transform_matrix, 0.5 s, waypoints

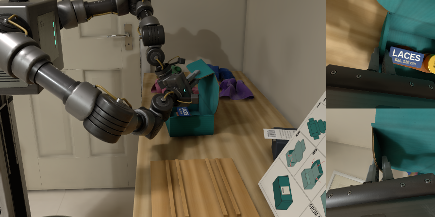R 642 -18 204, 64 69 33, 42 3 -91, 9. L 592 156 58, 47 3 -88, 8 -100 1, 9. Base. Camera 484 -1281 538, 3 94 -34, 100 -3 -1
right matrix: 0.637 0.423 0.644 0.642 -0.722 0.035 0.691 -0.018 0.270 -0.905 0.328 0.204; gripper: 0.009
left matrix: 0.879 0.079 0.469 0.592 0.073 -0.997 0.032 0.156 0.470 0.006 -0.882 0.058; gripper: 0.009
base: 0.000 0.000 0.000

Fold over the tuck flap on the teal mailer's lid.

right matrix: 0.636 0.424 0.645 0.642 -0.723 0.035 0.690 -0.018 0.270 -0.905 0.329 0.203; gripper: 0.016
left matrix: 0.880 0.074 0.470 0.593 0.068 -0.997 0.030 0.156 0.470 0.006 -0.882 0.058; gripper: 0.000
